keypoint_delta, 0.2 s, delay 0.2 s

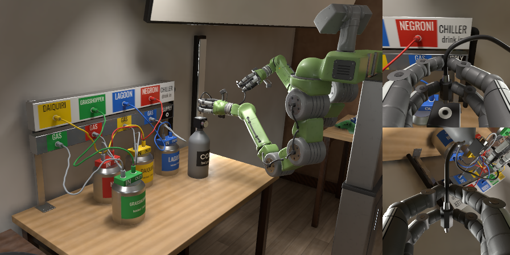R 298 337 1958, -80 52 -28, -6 -54 -84, 3, tips 18 -8 147, 18 11 147, -18 14 145, -18 -14 146. L 66 388 1719, -80 2 61, 61 1 80, 2, tips 19 8 147, 18 -10 147, -18 -14 146, -18 13 146. Base. Camera 767, 1 28 96, 100 -4 0

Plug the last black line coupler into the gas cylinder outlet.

R500500500500497496500502504t500518491i500474486m500479491r500521490 L501516498498498497503498504t500460469i500552453m500549460r500452461 B500500500
